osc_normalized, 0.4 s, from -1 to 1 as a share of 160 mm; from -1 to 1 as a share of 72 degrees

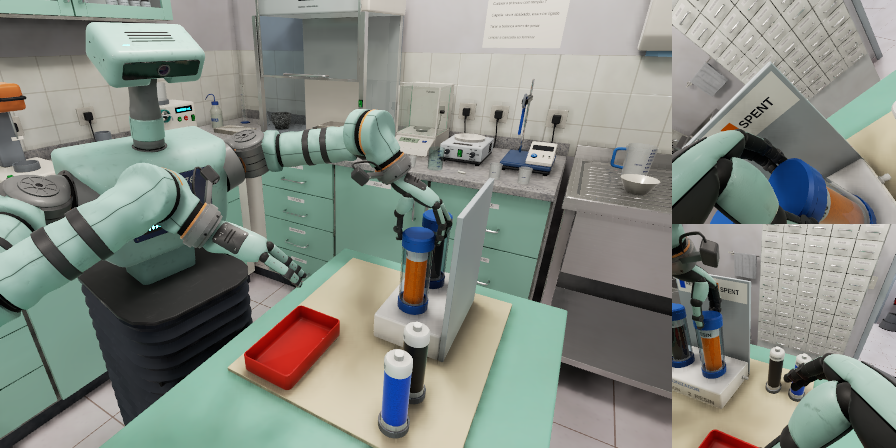R 477 -35 215, -6 60 -80, 100 10 0, 81, tips 13 -10 103, 18 89 104, 3 90 105. L 594 201 216, 0 0 -100, -90 -43 0, 53, tips 13 -7 104, 18 -72 105, 3 -72 105. Base. Camera 902 -378 536, -60 68 -42, 75 66 0

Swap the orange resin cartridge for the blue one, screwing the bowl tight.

[0.000, 0.000, 0.000, 0.000, 0.000, 0.000, -1.00, 0.000, 0.000, 0.000, 0.000, 0.000, 0.000, 0.000, 0.000, 0.000, 0.000, 0.000, -0.001, -0.002, 0.004, -0.321, -0.51, -0.001, 0.050, 0.000, 0.000, -0.042, 0.000, -0.001, -0.043, 0.000, 0.000, 0.000, 0.000]
